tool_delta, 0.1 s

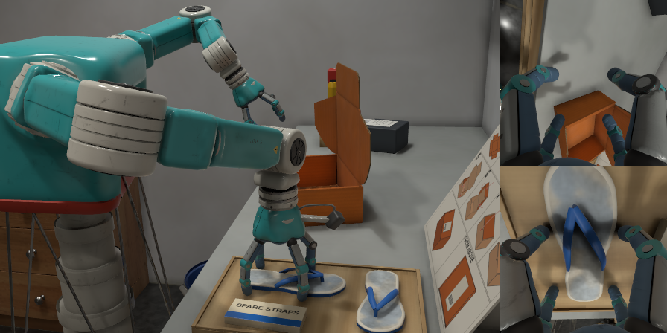R 29 426 766, -1 100 0, -86 -1 -50, 105, tips 0 -59 123, 59 0 123, 0 59 123, -60 0 123. L 36 303 1357, 55 84 3, 54 -38 75, 79, tips 0 46 123, 47 0 123, 0 -47 123, -46 0 123. Base. Camera 447, -1 30 96, 100 4 0

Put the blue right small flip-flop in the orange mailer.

R499501501500500500489t500505500i495500500m500495500r505500500 L500500500500500500501t500500500i500500501m500499500r500500500
